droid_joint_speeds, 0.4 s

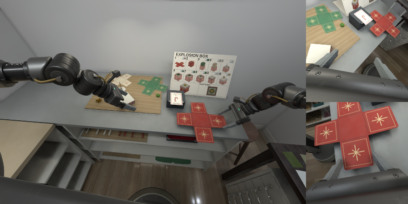R joints 87 46 -112 69 -51 37 -152, 581 -343 845, -2 56 -83, 100 5 1, 90. L joints 99 54 -101 126 -46 -10 -74, 514 190 1000, 38 -51 -77, -80 -60 0, 110. Torso joints 723. Base. Camera 129 11 1419, 68 10 -73, 14 -99 0

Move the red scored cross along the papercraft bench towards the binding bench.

[0.52, 0.11, 0.04, 0.24, -0.41, 0.12, 0.12, 0.29, 0.00, -0.01, 0.00, 0.00, -0.01, 0.00, 0.01, 0.00, 0.000, 0.000, 0.000, 0.000]
